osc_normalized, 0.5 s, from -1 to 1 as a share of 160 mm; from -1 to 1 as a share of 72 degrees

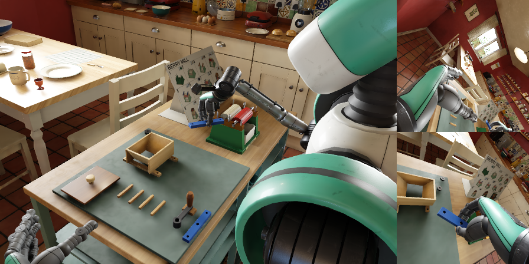R 484 -365 199, -1 1 -100, 82 -58 -1, 17, tips 15 31 124, 23 63 125, 6 62 125, -10 42 56, -22 42 51. L 410 279 322, 31 -95 8, -95 -30 12, 96, tips 15 12 123, 21 -106 124, 4 -106 125, -13 -107 122, -28 -104 102. Base. Camera 38 479 738, 42 -74 -52, -85 -52 5

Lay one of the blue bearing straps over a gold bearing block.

[0.054, -0.713, 0.022, 0.000, 0.006, -0.267, 0.96, 0.000, 0.000, 0.000, 0.000, 0.000, 0.000, 0.000, 0.000, 0.000, 0.000, 0.000, 0.000, 0.000, 0.000, 0.000, 0.000, 0.000, 0.000, 0.000, 0.000, 0.000, -1.00, 0.000, 0.000, 0.000, 0.000, 0.000, 0.000, 0.000, 0.000, 0.000, 0.000, 0.000, 0.000, 0.000, 0.000, 0.000, 0.000, 0.000, 0.000]
